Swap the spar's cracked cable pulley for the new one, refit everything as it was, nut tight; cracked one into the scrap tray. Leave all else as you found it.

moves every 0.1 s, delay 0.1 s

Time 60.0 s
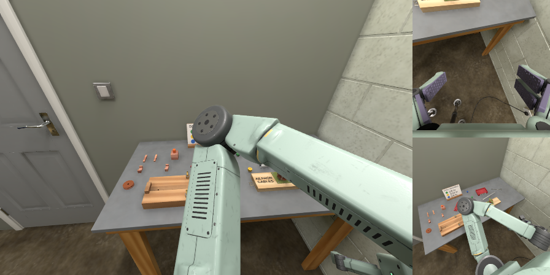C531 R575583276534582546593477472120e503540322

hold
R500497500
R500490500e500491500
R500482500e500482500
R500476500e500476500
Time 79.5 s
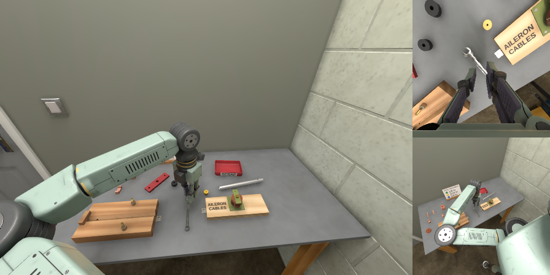C531 R482612339500600500570500429019e417564280

R522489500500553500500e510496517
R523492500500553500500e511492516
R524494501500553500500e512492517
R524495501500552500500
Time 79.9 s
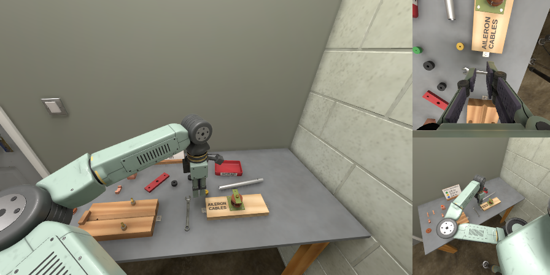C531 R491608339500600500501500400019e421560286

R524497500500552500500e512500519
R524499500500552500500e513496517
R525500500500553500500e514500519
R525500501499553500500e514505521
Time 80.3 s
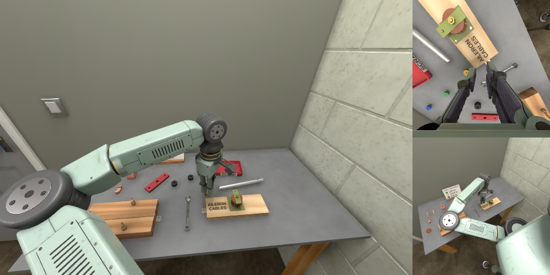C531 R501606340500600500433500426019e426560295

R525501501499553500500e515497518
R524501500500552500500e515499517
R524501500500552500500e515506519
R524501501500552499500e516499516
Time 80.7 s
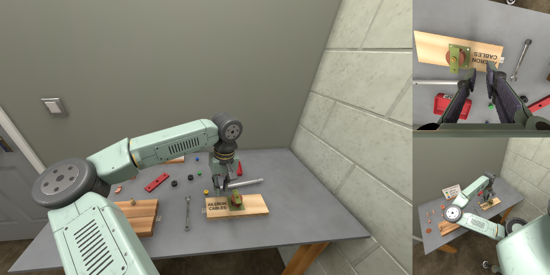C531 R512607340499600500400499493019e433561303

R524502501500552499500e516498515
R524502500500553500500e517505518
R523506500500552500500
R520508500500547500500
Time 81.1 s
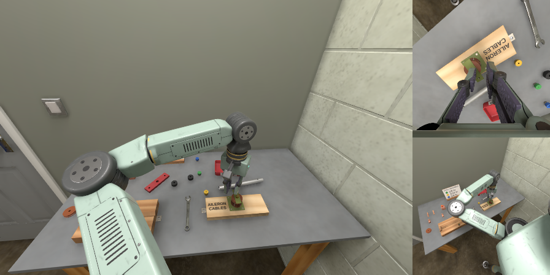C531 R522608340500600500422500563019e440563310

R512506500500530500500
hold
hold
hold
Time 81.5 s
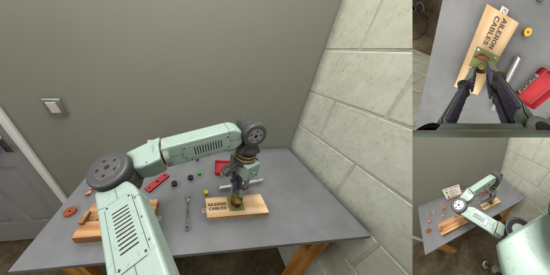C531 R526610340499600500450500586019e442566313

hold
R500505500
R500511500
R500512500
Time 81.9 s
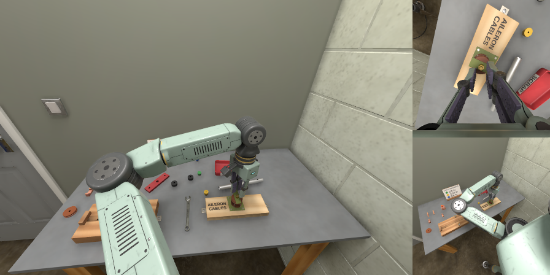C531 R526612341499600500449500586019e442567313

R500509500
R500505500
R500503500
hold
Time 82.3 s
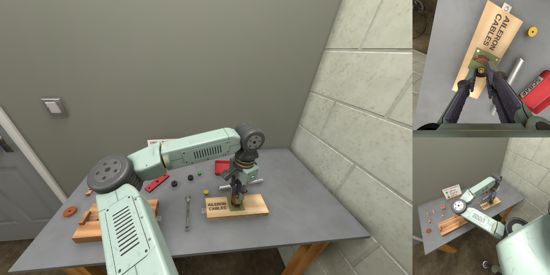C531 R526615341500600500449500586019e442569313

hold
R500500500500500500480
hold
hold
hold
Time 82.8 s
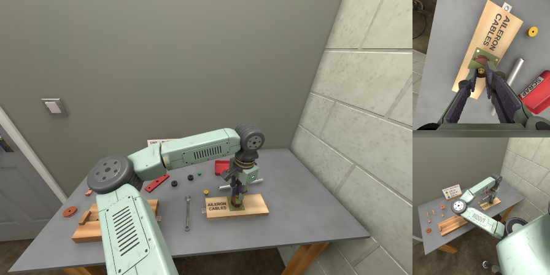C531 R526615340500600500449500586011e442569313

hold
hold
hold
hold
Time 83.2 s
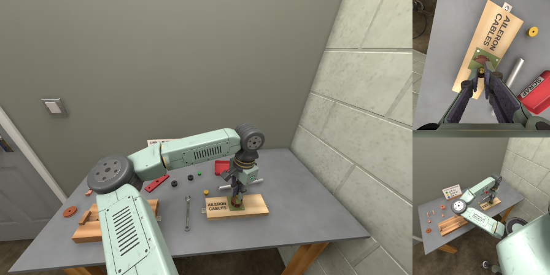C531 R526615340500600500449500586010e442569313

hold
hold
R499500501500479500500
R499500501500458500500
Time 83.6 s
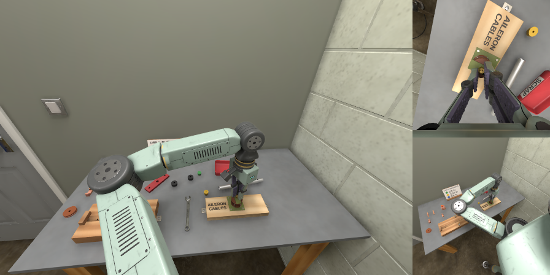C531 R526615341500600500447500585010e441568313

R498500501500449500500
R498500501500448500500
R498500501500448500500
R498500500500448500500
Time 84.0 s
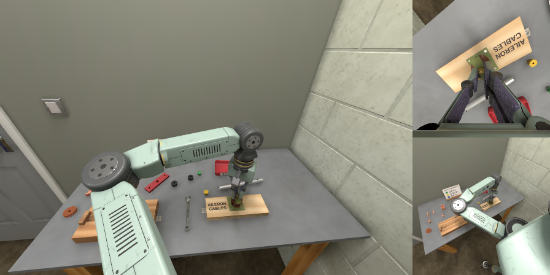C531 R525615341500600500404500527010e441562311

R498500500500448500500
R498500500500447500500e500479492
R498500499500448500500
R498500499500448500500e501484493
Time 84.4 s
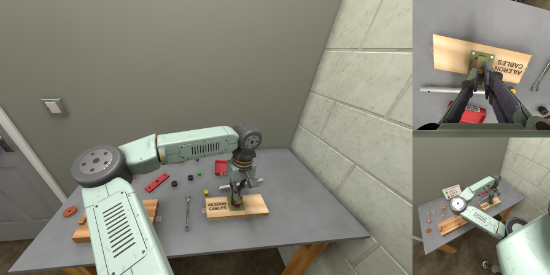C531 R524615341500600500411500454010e440554308

R499500499500448501500e498498498
R499500499500447501500
R499500498500447500500e499505501
R500500498501448500500e498503500
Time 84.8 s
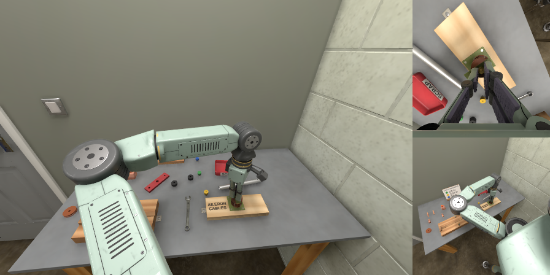C531 R524615340500600500466500406010e440553307

R500500498500447500500e500499499
R501500498500447500500e500500500
R501500498500447500500
R501500499500449500500e499503501
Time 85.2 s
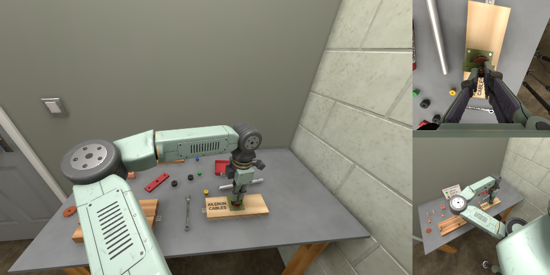C531 R524614339500600500541500409010e440553306

R501500499500447500500e500502501
R502500499500447500500e501498500
R502500499501447500500e501500501
R502500500501447500500
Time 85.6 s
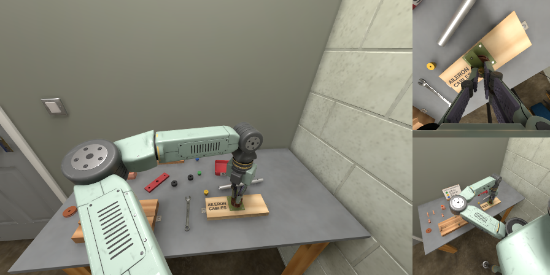C531 R525614339500600500592500461010e440553307

R502500500500447500500e501503502
R502500501500448500500e501502502
R502500501500448500500e501504503
R502500501500448500500e501502502
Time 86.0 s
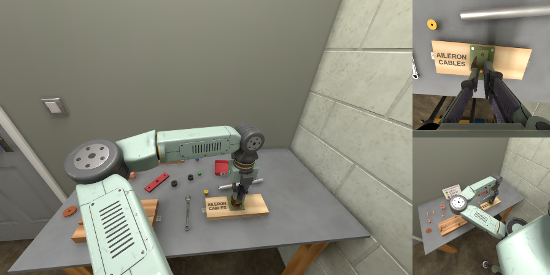C531 R525614339500600500594500535010e441553308

R502500502500448500500
R501500502500448500500e501500501
R501500502501447500500e500501501
R501500502500451500500
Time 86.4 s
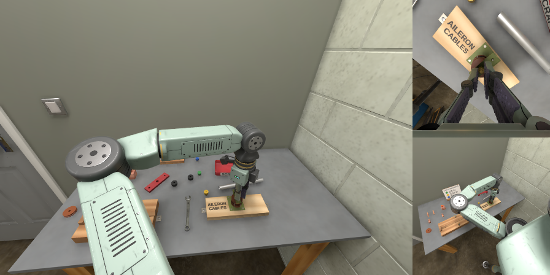C531 R526614339500600500544500590010e441553308

R500500501500468500500
R500500501
R500500500500498500500
hold
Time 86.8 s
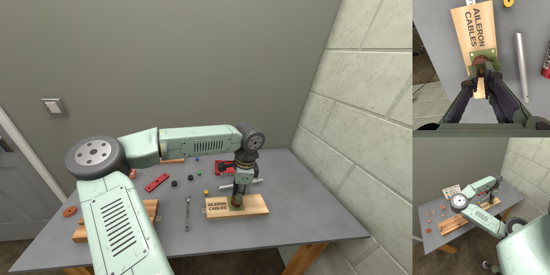C531 R526614340500600500508500600010e442551307

hold
R500500500500500500510
hold
hold
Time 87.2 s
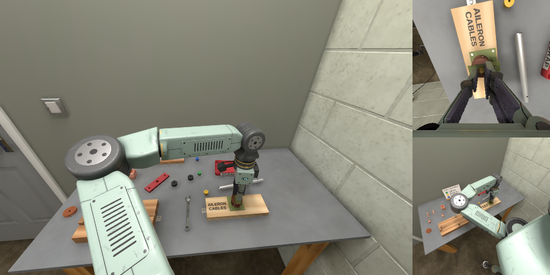C531 R526614340500600500508500600017e442551307

hold
R500500500500504500500
R500500499500522500500
R499500498500542500500
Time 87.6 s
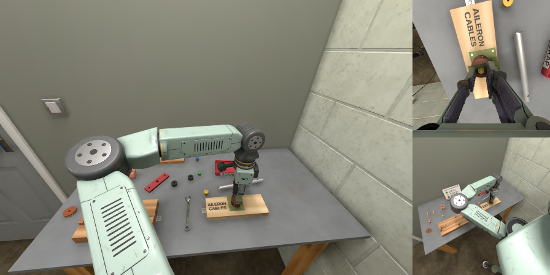C531 R526614340500600500520500598020e442552308

R499500498500552500500e497521506
R499500499500553500500
R499500499500555500500
R498500499500556500500
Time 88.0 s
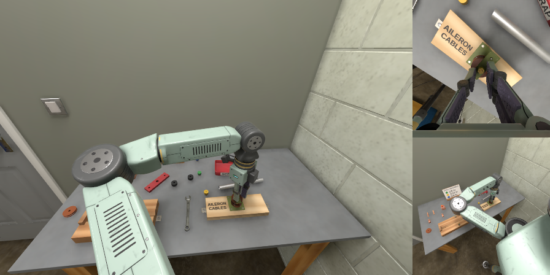C531 R526614339500600500583500556020e440560310

R498500499500554500500
R497500499500555500500
R498500500500555500500e498519504
R498500501500555500500e498508501
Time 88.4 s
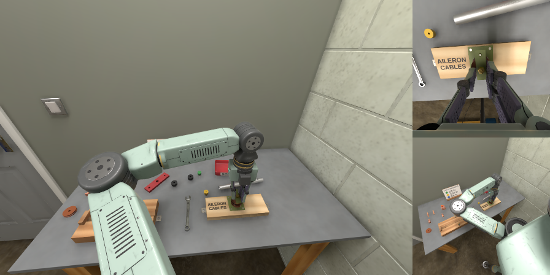C531 R525614339500600500598500482020e440567311

R498501501500555500500e500498499
R498500501500554500500
R498500501500554500500e499500499
R499500502500554500500e500496499
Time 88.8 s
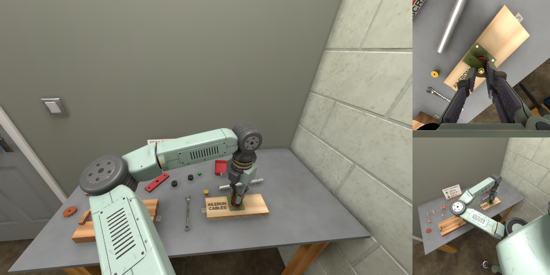C531 R524614339500600500557500418020e439567311

R499500502500554500500
R500500502500554500500e501501501
R501500503500554500500e501496500
R501500503500555500500
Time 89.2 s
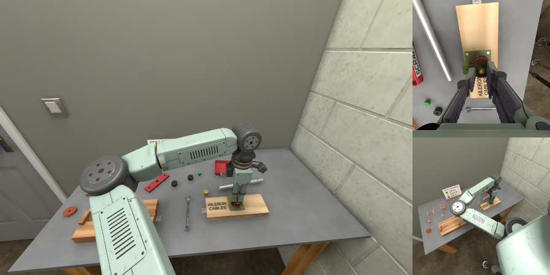C531 R524614340500600500483500401020e440566311

R501500502500555500500e501505502
R501500502500554500500e501497500
R501500501500553500500
R502500501500554500500
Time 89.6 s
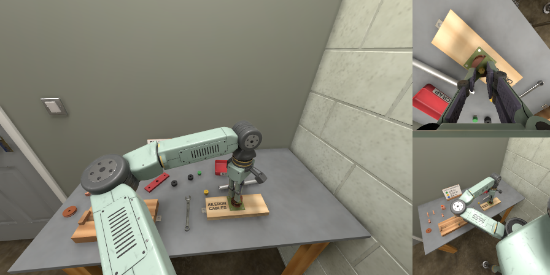C531 R524614341500600500418500443020e440567312

R502501501500554500500e501496500
R502500500500554500500
R502499499500555500500e502502502
R503500499500552500500e502502502
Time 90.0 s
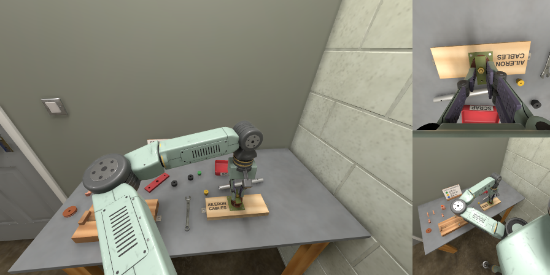C531 R525614341500600500402500518020e441568313

R502500500500540500500e500490498
R501500499500527500500
R500500500500513500500
hold
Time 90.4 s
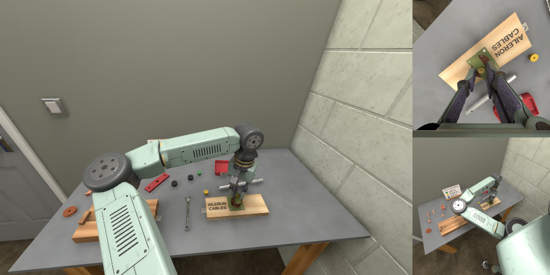C531 R526614341500600500417500557020e441566312

hold
R500500500500500500480
R500500500
hold
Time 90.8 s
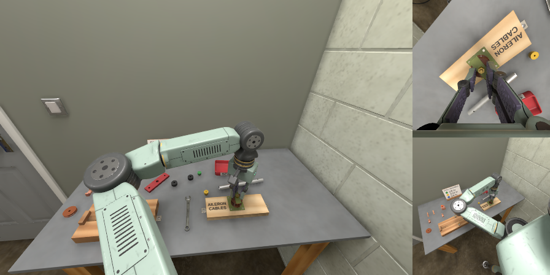C531 R526614341500600500418500557013e441566312

hold
hold
hold
hold
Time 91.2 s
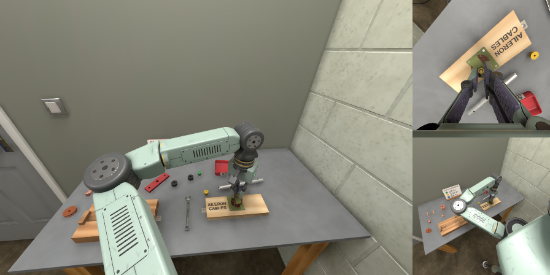C531 R526614341500600500418500557010e441566312

hold
hold
hold
R499500500500479500500
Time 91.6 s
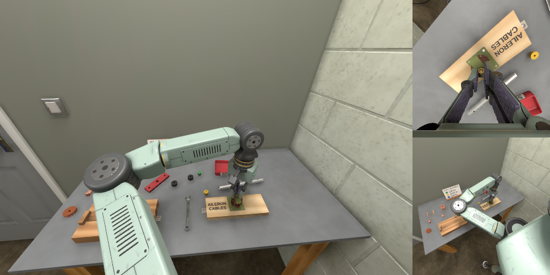C531 R526614341500600500418500557010e441566312

R498500500500458500500
R498500500500449500500
R498500500500448500500
R498500499500449500500
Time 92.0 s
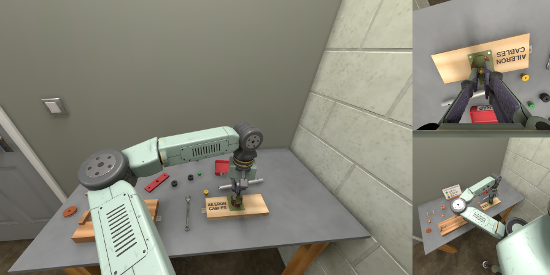C531 R525614341500600500400500494010e440561310

R498500499500448500500
R498500499500448500500e500479492
R499500498500448500500
R499500498500448500500e500495497
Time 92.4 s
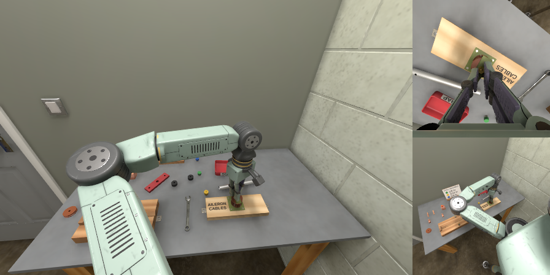C531 R524615341500600500431500428010e440553307

R499500498500448500500e499500499
R500500498500448500500e499504501
R500500498500449500500e499502500
R501500498500448500500
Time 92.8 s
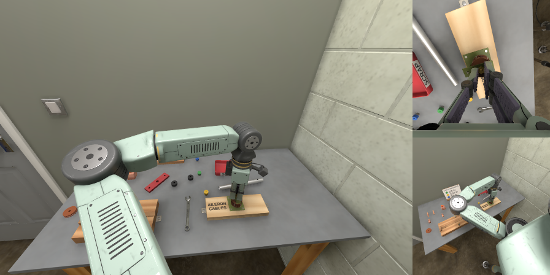C531 R524614340500600500499500400010e440554307

R501500498500448500500e499501500
R501500498500448500500e499502501
R502500499500448499500e499503501
R502500499500447500500e500502501
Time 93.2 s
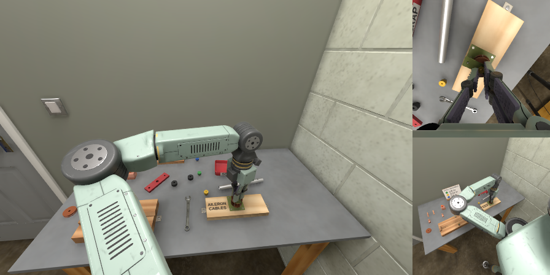C531 R524614339500600500567500426010e440553307

R502500499500448500500
R502500500500448500500e500501501
R502500500501449500500e500501501
R502500500501447500500e500504502
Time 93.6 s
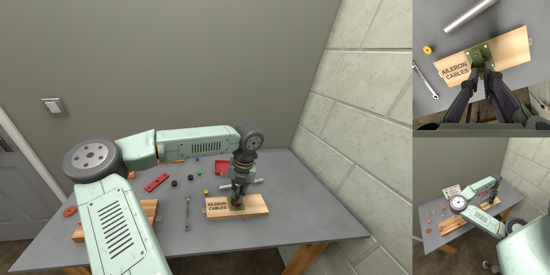C531 R525614339500600500600500491010e440553307

R502500501501448500500e501501501
R502500501500447500500e501499501
R502500502500447500500e501501502
R501500502500447500500e501497500
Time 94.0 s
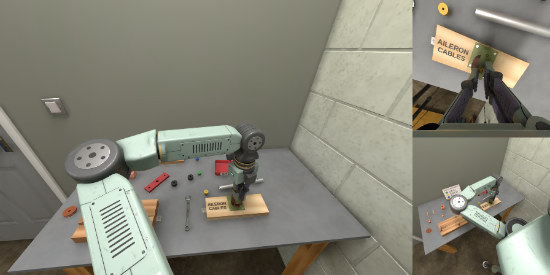C531 R526614339500600500579500562010e441553308

R501500502500448500500
R501500502500448500500e502493498
R500500502501451500500e501501501
R500500501500468500500
